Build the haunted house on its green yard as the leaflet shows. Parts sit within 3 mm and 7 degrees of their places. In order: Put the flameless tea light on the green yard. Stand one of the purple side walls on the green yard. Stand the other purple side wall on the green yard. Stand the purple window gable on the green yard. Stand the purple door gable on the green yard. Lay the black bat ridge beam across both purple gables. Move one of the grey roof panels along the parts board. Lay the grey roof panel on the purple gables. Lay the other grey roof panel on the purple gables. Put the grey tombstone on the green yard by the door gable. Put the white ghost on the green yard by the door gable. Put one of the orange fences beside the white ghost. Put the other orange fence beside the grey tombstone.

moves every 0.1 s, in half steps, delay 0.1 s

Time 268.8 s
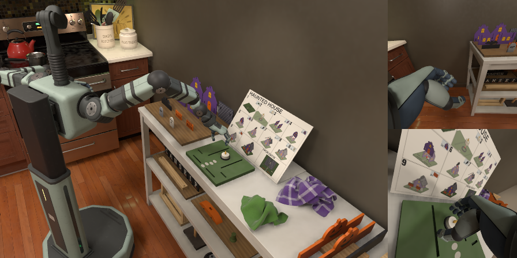C533 R543710565504599511597499476051t512508604i517571606m503571606r490574602e474621531 L347713683558571460443500418033t513484604i518438605m503437605r490437602e258664633

R453458605518480503500r500497500
R453460605520480503500
R454464607520480503500
R454470609518480503500
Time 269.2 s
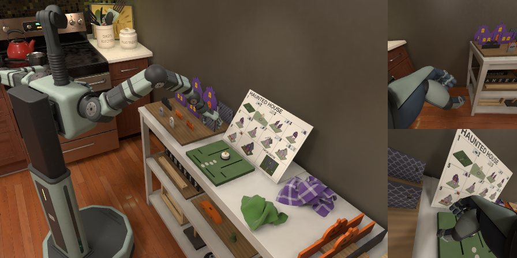C533 R533702588499597524600503491051t512508604i517571606m503571606r490571602e472616534 L347713683558571460443500418033t513484604i518438605m503437605r490437602e258663633

R454476609518480503500
R453478611520480503500
R452480609520480503500
R452480609520480503500
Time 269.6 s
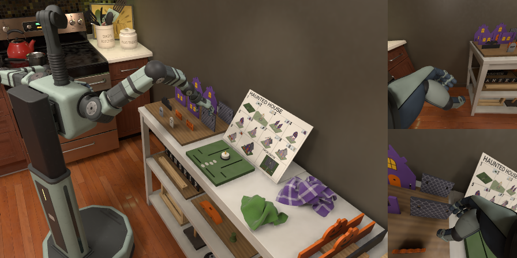C533 R523697613493593536600506506051t512508604i517571606m503571606r490571602e470614541 L347713683558571460443500418033t513484604i518438605m503437605r490437602e258663633

R452480609518480503500
R454482609518478503500
R454488609520480503500
R455498611520480505500
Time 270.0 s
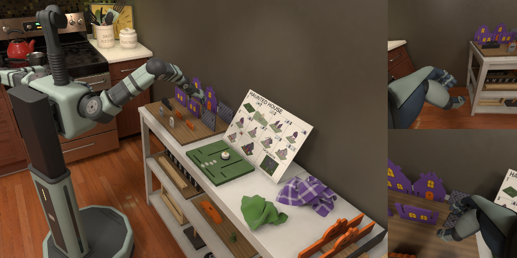C533 R512693637484588546597506522051t512508604i517571606m503571606r490571602e470615551 L347713683558571460443500418033t513484604i518438605m503437605r490437602e258663633

R457506610520480503500
R457512610520480503500
R457516612520480503500
R459518610518480503500
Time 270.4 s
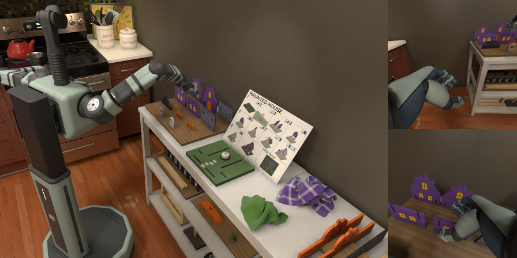C533 R502695661474580554593505537051t512508604i517571606m503571606r490571602e469622564 L347713683558571460443500418033t513484604i518438605m503437605r490437602e258663633

R460518605518480503500
R464520593517484501500
R471524573515488500500
R482522545509492502500
